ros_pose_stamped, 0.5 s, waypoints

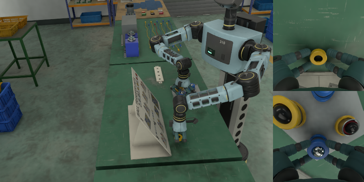R 347 -25 27, 0 0 -100, -42 91 0, 27, tips 19 -22 107, 19 21 108, -19 20 107, -19 -21 107. L 575 230 -2, 0 0 -100, 47 88 0, 33, tips 19 25 109, 19 -25 110, -19 -25 109, -19 25 110. Base. Camera 1149 907 889, -38 -74 -56, -87 50 -6
right_pose: {position: {x: 0.3472, y: -0.0247, z: 0.0271}, orientation: {x: 0.216, y: -0.976, z: 0.000, w: 0.001}}
right_gripper: {position: 0.0272}
right_thumb: {thumb_x: 0.0190, thumb_y: -0.0221, thumb_z: 0.1074}
right_index: {index_x: 0.0186, index_y: 0.0213, index_z: 0.1076}
right_middle: {middle_x: -0.0186, middle_y: 0.0198, middle_z: 0.1068}
right_ring: {ring_x: -0.0186, ring_y: -0.0211, ring_z: 0.1073}
left_pose: {position: {x: 0.5749, y: 0.2302, z: -0.0023}, orientation: {x: -0.243, y: -0.970, z: 0.000, w: 0.000}}
left_gripper: {position: 0.0332}
left_thumb: {thumb_x: 0.0187, thumb_y: 0.0248, thumb_z: 0.1093}
left_index: {index_x: 0.0186, index_y: -0.0247, index_z: 0.1097}
left_middle: {middle_x: -0.0186, middle_y: -0.0245, middle_z: 0.1095}
left_ring: {ring_x: -0.0186, ring_y: 0.0246, ring_z: 0.1097}
base: {forward: 0.0000, left: 0.0000, turn_left: 0.000}

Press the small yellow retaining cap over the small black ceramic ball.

right_pose: {position: {x: 0.3474, y: -0.0245, z: 0.0307}, orientation: {x: 0.216, y: -0.976, z: 0.000, w: 0.000}}
right_gripper: {position: 0.0122}
right_thumb: {thumb_x: 0.0190, thumb_y: -0.0091, thumb_z: 0.0984}
right_index: {index_x: 0.0186, index_y: 0.0013, index_z: 0.0927}
right_middle: {middle_x: -0.0186, middle_y: 0.0008, middle_z: 0.0919}
right_ring: {ring_x: -0.0186, ring_y: -0.0011, ring_z: 0.0923}
left_pose: {position: {x: 0.5738, y: 0.2296, z: -0.0041}, orientation: {x: -0.243, y: -0.970, z: 0.000, w: 0.000}}
left_gripper: {position: 0.0275}
left_thumb: {thumb_x: 0.0187, thumb_y: 0.0198, thumb_z: 0.1093}
left_index: {index_x: 0.0186, index_y: -0.0207, index_z: 0.1097}
left_middle: {middle_x: -0.0186, middle_y: -0.0195, middle_z: 0.1095}
left_ring: {ring_x: -0.0186, ring_y: 0.0206, ring_z: 0.1097}
base: {forward: 0.0001, left: 0.0001, turn_left: 0.000}
